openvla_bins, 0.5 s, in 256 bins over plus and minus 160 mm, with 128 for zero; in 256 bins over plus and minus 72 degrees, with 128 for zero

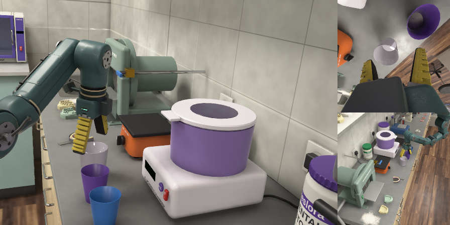R -204 79 919, -13 91 40, -29 35 -89, 92. Base. Camera 493, 8 -95 -32

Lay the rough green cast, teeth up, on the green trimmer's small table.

128 128 128 128 128 128 255 213 128 128
